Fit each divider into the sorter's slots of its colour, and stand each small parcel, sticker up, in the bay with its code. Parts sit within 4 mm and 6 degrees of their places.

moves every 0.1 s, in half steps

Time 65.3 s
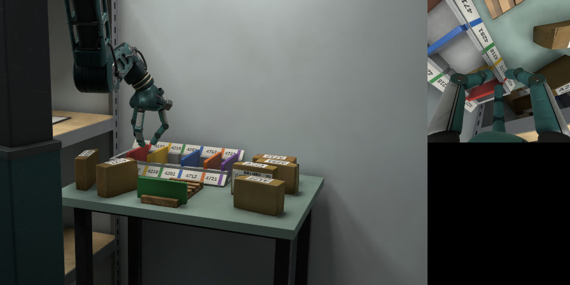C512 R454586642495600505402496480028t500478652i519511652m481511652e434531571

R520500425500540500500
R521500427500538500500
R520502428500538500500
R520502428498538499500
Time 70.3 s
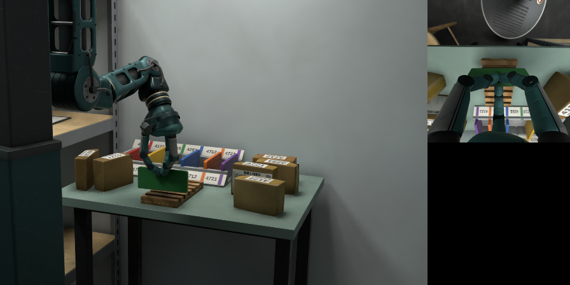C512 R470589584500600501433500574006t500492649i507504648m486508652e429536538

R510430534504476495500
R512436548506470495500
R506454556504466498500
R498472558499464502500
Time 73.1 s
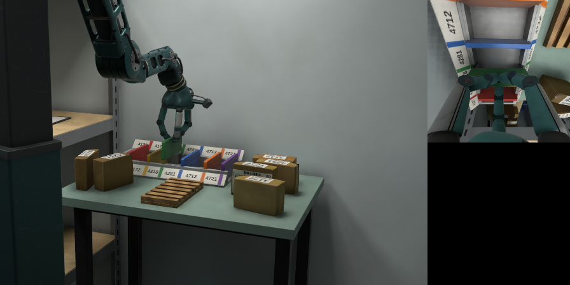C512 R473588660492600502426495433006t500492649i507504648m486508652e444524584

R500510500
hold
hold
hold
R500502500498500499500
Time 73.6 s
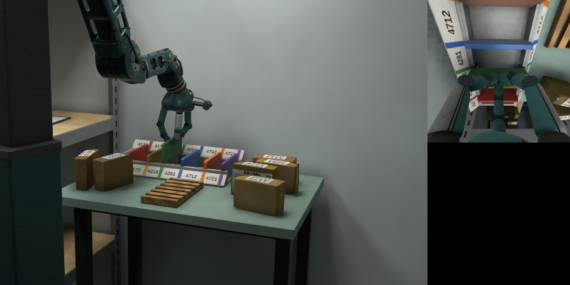C512 R473589660492600502426495433006t500492649i507504648m486508652e444525584

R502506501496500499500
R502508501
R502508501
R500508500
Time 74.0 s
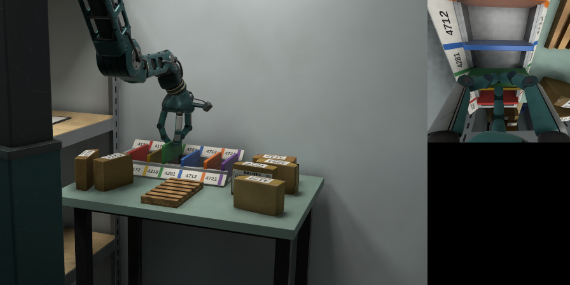C512 R473590660492600500426494433006t500492649i507504648m486508652e445524586

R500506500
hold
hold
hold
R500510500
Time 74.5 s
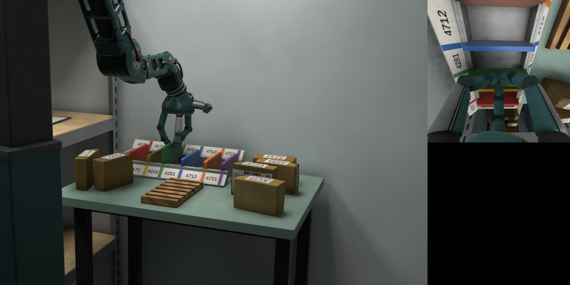C512 R473591660492600500426494433006t500492649i507504648m486508652e445524586

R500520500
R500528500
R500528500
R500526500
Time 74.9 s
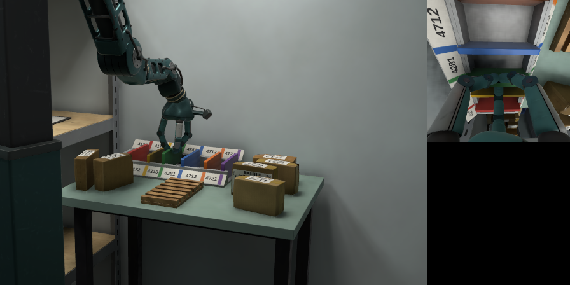C512 R473596660492600500426494433006t500492649i507504648m486508652e445523587

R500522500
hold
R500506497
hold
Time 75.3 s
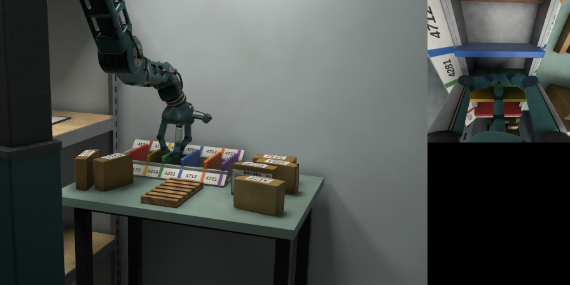C512 R473599660492600501426495433005t500492648i507504648m485508652e445522588

hold
R498504499t500501500i495497497m513492493
R498502499t500475508i521512509m487507505
R498500499t500440508i547527509m457525505
R498496499t500434503i556532504m453527503
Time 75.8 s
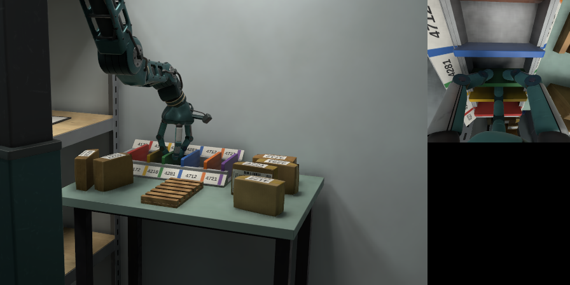C512 R473599660492600500426494433045t500467657i525514656m473516657e445522587

R500478500t500455497i547527496m456525496
R496462499500504503500t500476494m456526490
R502438497500512503500t500482495m454527486
R515426486500522503500i511506496m452528483
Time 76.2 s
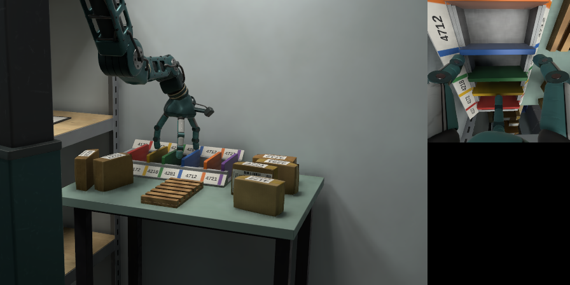C512 R474591659491600501423493436141t500419653i569540653m434538654e445524585

R533434472502532501500i504502499m485509494
R544454463502538504500t500500501i501501500m507496504
R549472459502540504500m514492507
R549482459502538504500t500503500i499499500
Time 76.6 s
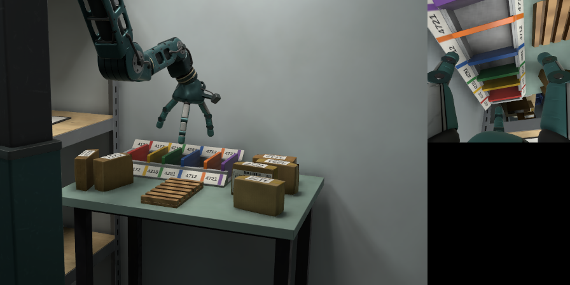C512 R482581653490599505410493457148t500415653i572542652m423544650e447526581

R547490460502538504500t500503500m505497502
R545494461503538502500
R545498461502538501500
R547500460502538501500
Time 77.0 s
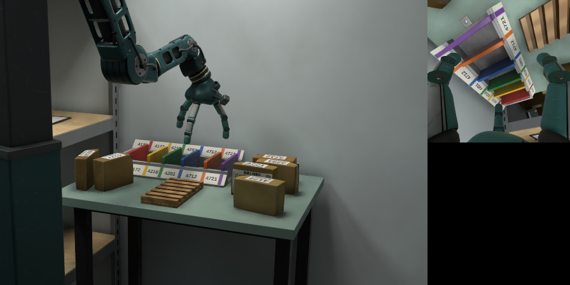C512 R491579645489599510402491483148t500418653i571541652m428541652e450527578

R549500459503538502500
R548500458504538501500
R547500460504538501500
R545500461504538501500
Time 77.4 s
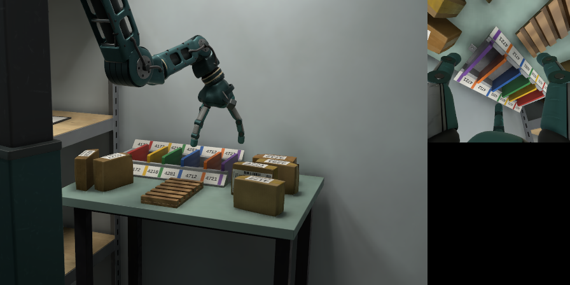C512 R502579636492598516401490510148t500418653i571541652m428541652e452527574

R545500461504540501500
R545500461503538500500
R547500460503538500500
R547500460504538501500
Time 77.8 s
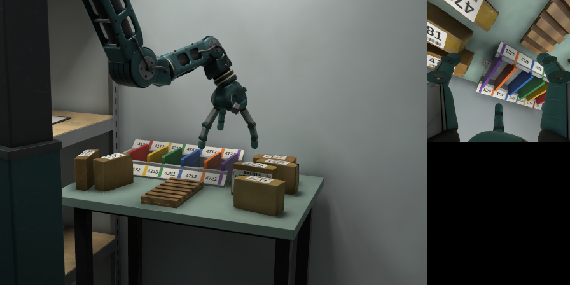C512 R511579628496598521408489536148t500418653i571541652m428541652e455527572

R547500460504538501500
R545500461504538498500
R545500461504538498500
R545500461504538498500
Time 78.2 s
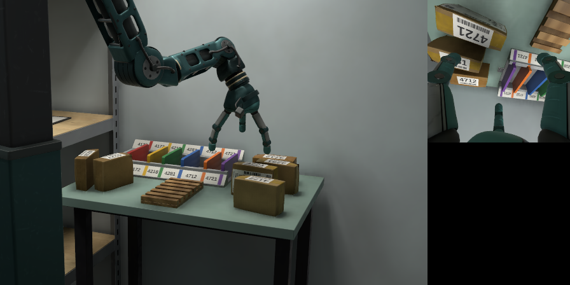C512 R521579620503597524421487560148t500418653i572541652m428541652e459527570

R545500461503538500500
R543500462501538498500
R537500470501532498500
R526500477502524497500
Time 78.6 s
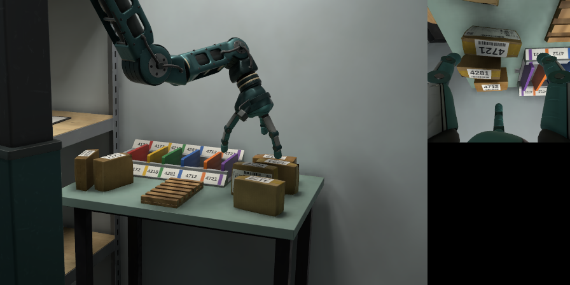C512 R530579613510596525439486578148t500418653i571541652m428541652e463525570

R516500485501514498500
R509500491
R504500498500502500500
hold
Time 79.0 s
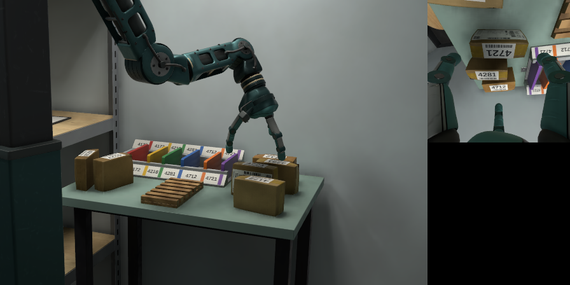C512 R533579611512596525444486582148t500418653i572541652m428541652e464525570

hold
R499512502
R500524503
R500534503
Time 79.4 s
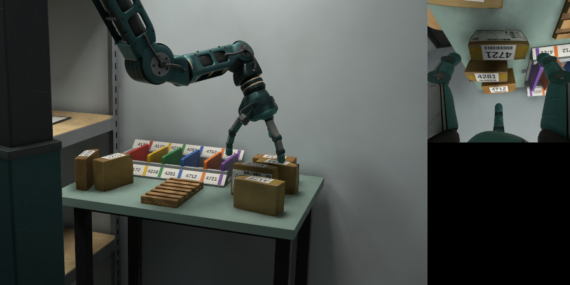C512 R532582611512596524444486582148t500418653i572541652m428541652e464525570

R502536501
R500534500
R500526500
R500516500
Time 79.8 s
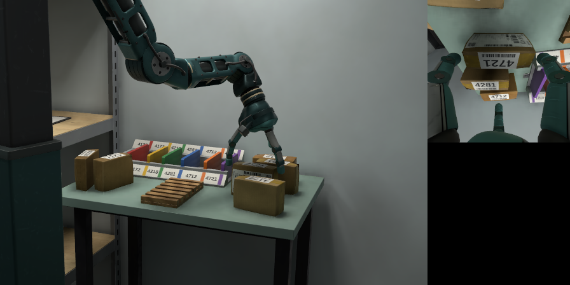C512 R533589611512596524444486582148t500418653i572541652m428541652e465525570

R500510500
hold
hold
hold
Rt500504500i495497500m505497500
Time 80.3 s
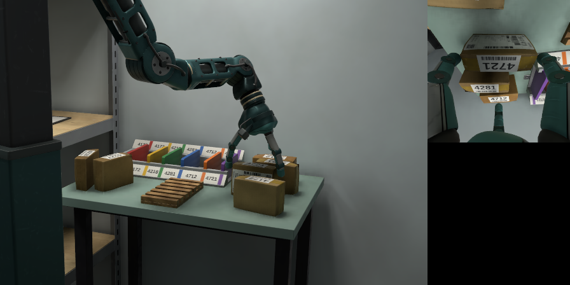C512 R533590611512596524444486582148t500418653i571541652m429541652e465525570

R500500497
Rt500504500i495497500m505497500
Rt500503500i498499500m502499500
Ri495497501m504497501
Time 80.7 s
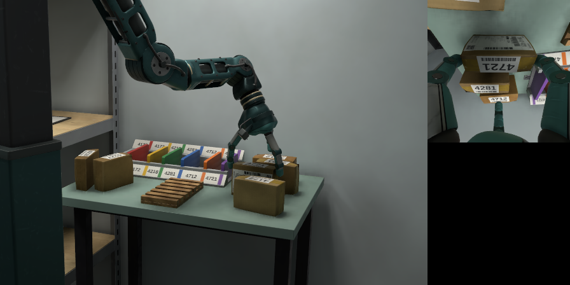C512 R533590611512596525444486582136t500423653i566538652m434538652e464525570

Rt500505501i490494502m509495502
Rt500509503i485491503m514492503
Rt500510502m512493502
R500496500t500513502i486492502m510494501
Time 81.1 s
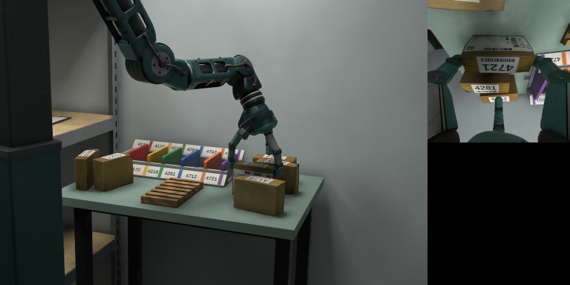C512 R533590611512596524444486582122t500425653i563536653m448530655e464525570

R499484502
R499464502500496500500t500511501
R494436505500486500500i486491501
R490414510500476500500
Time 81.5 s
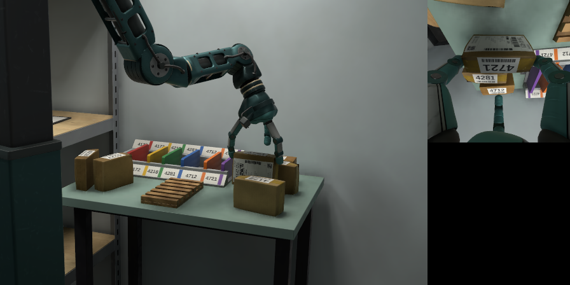C512 R532580611511596525439486578119t500426653i563536653m452528655e464525569

R483412520500468500500
R479422529502464501500
R474446536502462501500
R475466538500462500500
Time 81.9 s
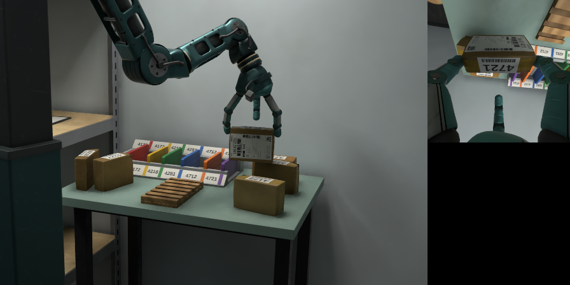C512 R527566617504596528421486560119t500426653i563536653m452528655e463525570

R473484537500462500500
R473492537500462500500
R473498537502462501500
R473500537502462501500
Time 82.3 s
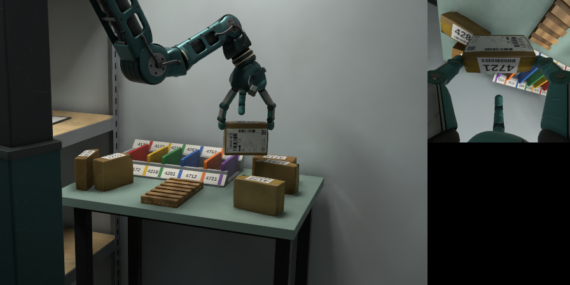C512 R522565624497596528409486540119t500426653i563536653m452528655e461525572

R474500536502462501500
R474500536500462500500
R472498534500462500500
R474498533502462501500
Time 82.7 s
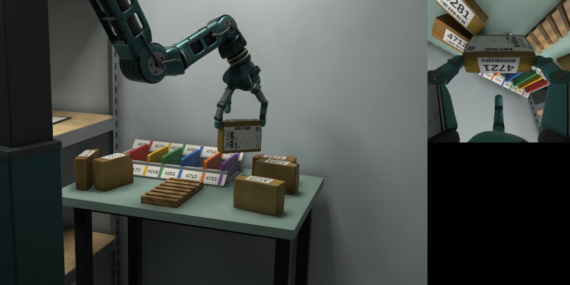C512 R515565632489596526402486510119t500426653i563536653m452528655e461525573

R475500531503462500500
R475500531503462500500
R474500533500462500500
R476498532500462500500
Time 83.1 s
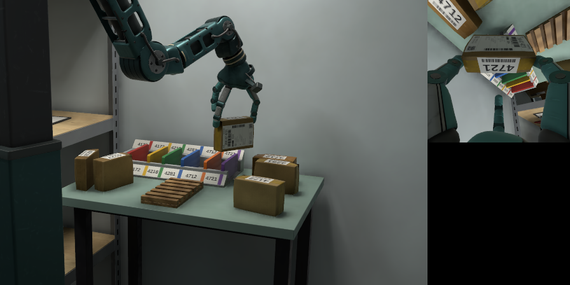C512 R510565639482596522403486483119t500426653i563536653m452528655e460524575

R475498531500462500500
R476500530502462501500i486490502
R476500530502464501500
R477504528502464501500i486490502
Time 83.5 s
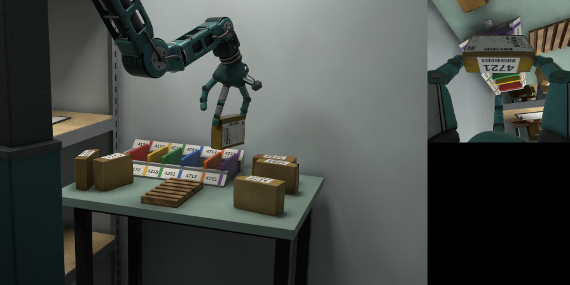C512 R505565645476596517411485457119t500426653i563536653m452528655e461523578

R477508528500462500500i486490502
R478514526500464500500i486490502
R484520523502470501500i486490502
R489526515502478501500i486490502
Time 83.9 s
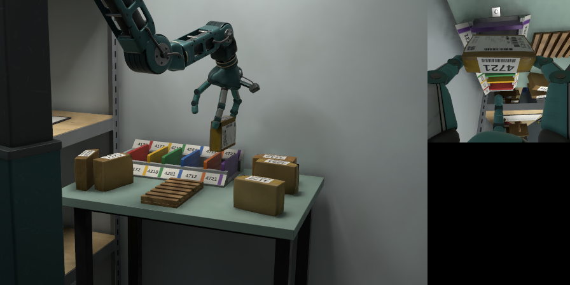C512 R501568650472595511424485437119t500426653i563536653m452528655e462521581

R494522508500486500500i486490502
R496516502i486490502
R498508499500498500500i486490502
Ri486490502
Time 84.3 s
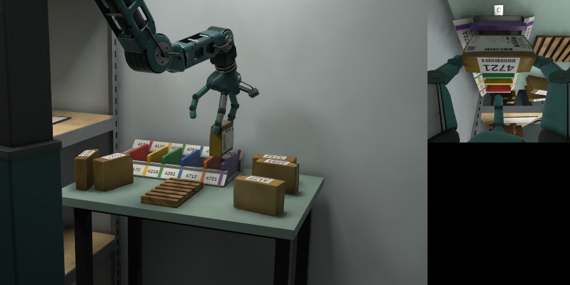C512 R500571650472595509427485434119t500426653i563536653m452528655e462520582

Ri486490502
Ri486490502
Ri486490502
Ri486490502
R500498500i486490502e502514501
Ri486490502e503524502
Ri486490502e502532504
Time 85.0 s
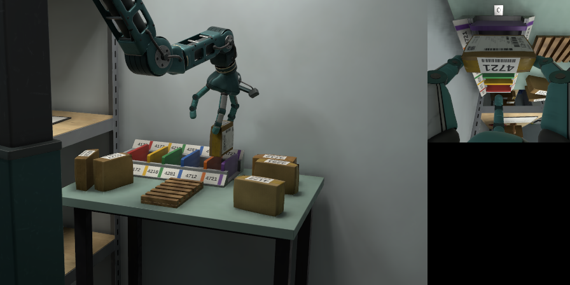C512 R500571650472595510427485434119t500426653i563536653m452528655e462523582

Ri486490502e504530505
Ri486490502e504532505
R500500500i486490502e504528505
Ri486490502e504524505
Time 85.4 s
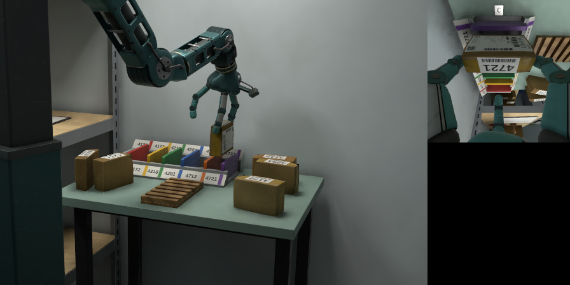C512 R500571650472595510426485434119t500426653i563536653m452528655e463529583

Ri486490502
Ri486490502
Ri486490502
Ri486490502
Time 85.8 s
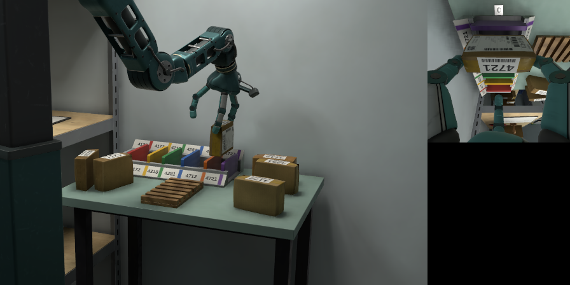C512 R500571651472595510427485434119t500426653i563536653m452528655e464530583

Ri486490502
Ri486490502
R500502500i486490502
R501508498i487490502
R501514498501498498500i487490502
R500518497i487489502
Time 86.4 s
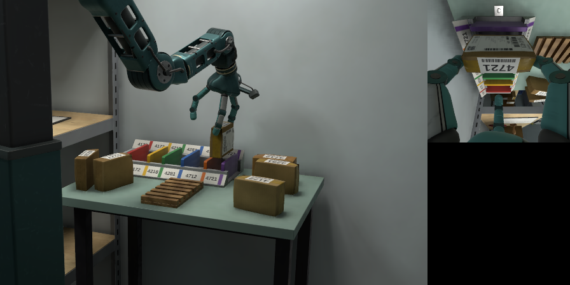C512 R500573650472596510427485433119t500426653i563536653m452528655e463531583

R500522497i487489502
R500528500i487489502
R500534500i487489502
R500540500i487489502
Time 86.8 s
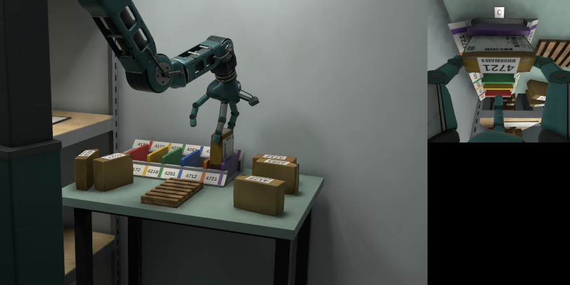C512 R500578650472596510427486433119t500426653i563536653m452528655e463532582

R500544500i487489502
R500540500i487489502
R500532500t499510502i487489502
R500524500t499510502i487489502
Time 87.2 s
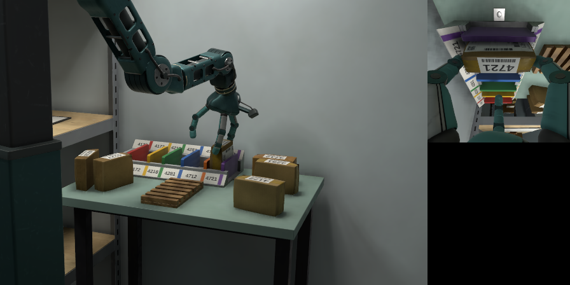C512 R500587650472596510427486433119t500426653i563536653m452528655e462532581

R500518500t499510502i487489502
R500510500t499510502i487489502
Rt499510502i487489502
Rt499510502i487489502
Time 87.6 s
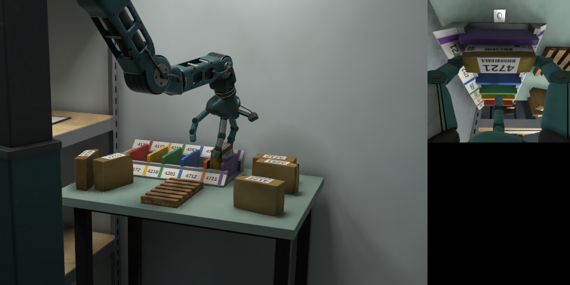C512 R500588650473596510427486433119t500426653i563536653m452528655e462532581

Rt499510502i487489502
Rt499507502i489491502
R498504499t500503501i496497501
R497502500t500499500i501500500
Rt500499500i501501500m499501500
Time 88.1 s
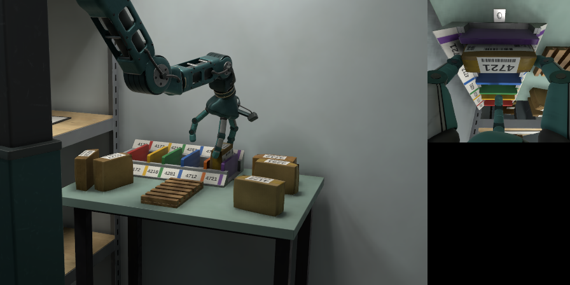C512 R500589650473596510427486433121t500424653i565537652m452528655e462532581

Rt500499500i501501500m498501500
Rt500498500i501501500m497502500
Rt500496499i504502500m493504500
R500496500t500495500i508505500m483510499
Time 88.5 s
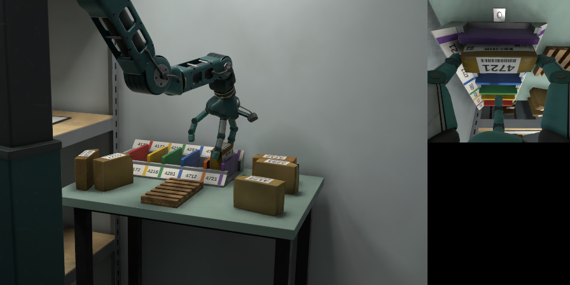C512 R500589650472596510427486433130t500420652i568539652m447531655e462532581

R500492500t500495499m483510498
R500480500t500498500i503502500m487508497
R504470498500502500500i498499500m493504498
R512466494500510500500t500501501
